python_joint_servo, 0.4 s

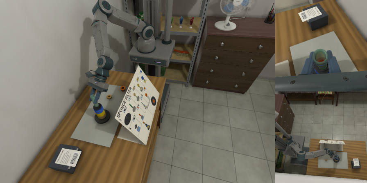R joints 43 50 55 98 75 -36 84, 746 -100 196, 70 -18 -69, -23 -97 1, 26. Torso joints 552. Base. Camera 1116 361 824, -60 -28 -75, -33 94 -9
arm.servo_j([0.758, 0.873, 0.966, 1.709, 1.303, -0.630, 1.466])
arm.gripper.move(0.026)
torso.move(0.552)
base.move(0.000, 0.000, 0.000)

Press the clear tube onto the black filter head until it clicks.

arm.servo_j([0.729, 0.926, 0.935, 1.670, 1.328, -0.628, 1.428])
arm.gripper.move(0.018)
torso.move(0.551)
